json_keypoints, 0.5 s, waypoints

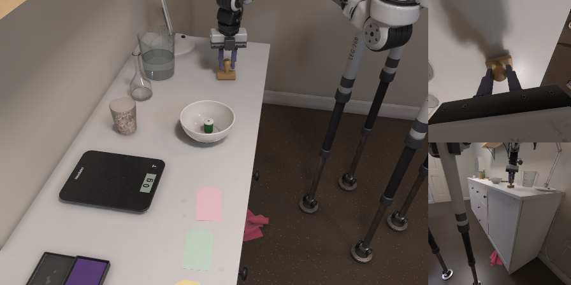R 571 -321 902, 0 -1 -100, -87 50 0, 28. Camera 1266 575 1575, -44 -60 -67, -82 57 2
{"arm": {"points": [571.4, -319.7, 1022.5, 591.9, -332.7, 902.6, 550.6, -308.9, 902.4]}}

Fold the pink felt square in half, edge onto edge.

{"arm": {"points": [601.4, -311.7, 1066.3, 610.9, -316.5, 946.3, 592.3, -309.0, 946.2]}}
